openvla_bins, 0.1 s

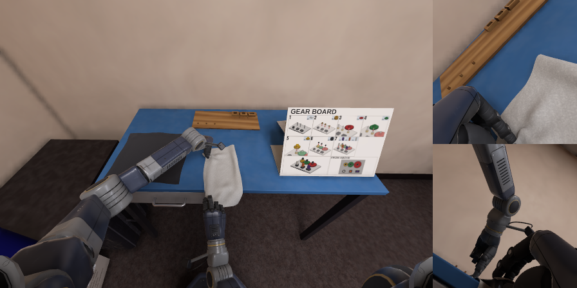R -33 225 650, -12 -44 89, -4 -90 -44, 0, tips 15 43 122, 24 53 125, 6 55 125, -10 43 56, -22 42 51. L -40 47 820, 1 68 73, -26 71 -66, 0, tips 19 -30 124, 18 -45 123, 6 -45 64, -10 -42 57, -22 -41 52. Base. Head 0 46. Camera 1478, 0 -70 -72

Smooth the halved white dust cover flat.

128 128 128 128 128 128 0 128 128 128 128 128 128 128 128 128 128 128 128 128 128 128 128 127 129 128 128 128 62 128 133 128 127 120 128 128 128 130 128 128 130 128 128 130 128 128 128 128 128
